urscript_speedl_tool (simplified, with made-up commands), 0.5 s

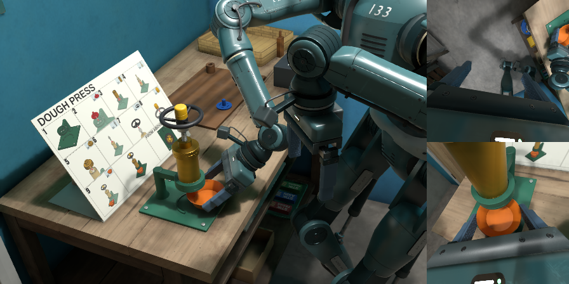R -70 725 867, -77 64 -6, -7 0 100, 90. L 120 492 628, 0 100 0, -27 0 96, 110. Base. Camera 767, -4 56 83, 100 8 0

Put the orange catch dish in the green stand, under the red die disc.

right: speedl(in_tool([0.015, 0.005, 0.045, 0.00, 0.00, 0.00]), a=5)
right: rq_move(58)
left: speedl(in_tool([0.000, 0.000, 0.000, 0.00, 0.00, 0.00]), a=5)
left: rq_move(0)
set_base([0.000, 0.000, 0.000])
